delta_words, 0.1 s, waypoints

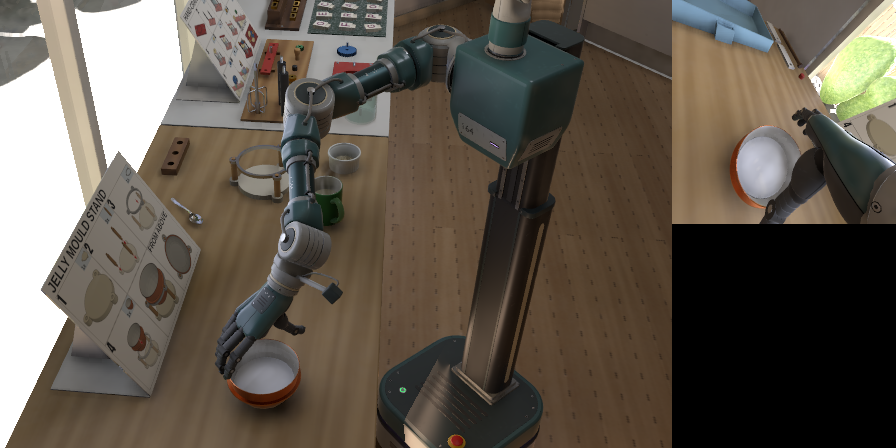R -113 1063 938, 0 100 0, -77 0 -63, 96, tips 15 -35 108, 21 129 108, 4 128 110, -14 117 111, -30 111 97. Base. Camera 1168, 1 63 78, 100 -2 0

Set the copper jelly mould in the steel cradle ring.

R right 0t501499498i500500499m500502498r502513493l501510491 B500500500
